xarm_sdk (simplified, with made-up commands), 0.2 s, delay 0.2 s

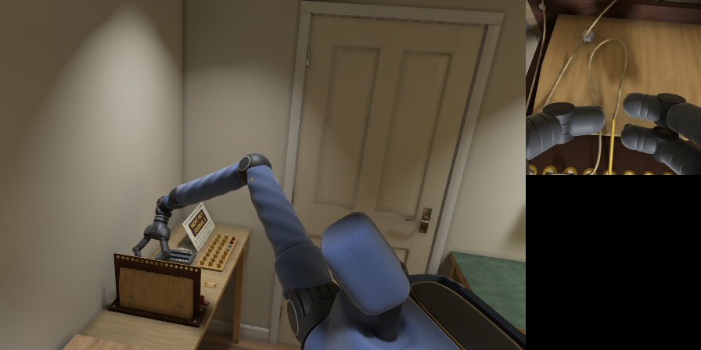R 493 -937 176, 29 63 -72, -91 41 0, 14, tips 0 -19 159, 15 17 160, -15 18 160. Base. Camera 442 475 1073, -26 -91 -33, -97 25 7
arm.set_servo_cartesian([492.9, -936.6, 176.4, -179.7, 44.2, -114.2])
arm.set_gripper_position(78)
arm.move_thumb(0.0, -18.8, 159.1)
arm.move_index(15.2, 17.3, 160.0)
arm.move_middle(-15.2, 17.8, 160.1)
base.move(0.0, 0.0, 0.0)

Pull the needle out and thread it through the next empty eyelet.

arm.set_servo_cartesian([492.2, -936.0, 176.1, -179.6, 44.0, -114.3])
arm.set_gripper_position(47)
arm.move_thumb(0.0, -14.9, 158.1)
arm.move_index(15.2, 13.3, 160.0)
arm.move_middle(-15.2, 13.3, 160.1)
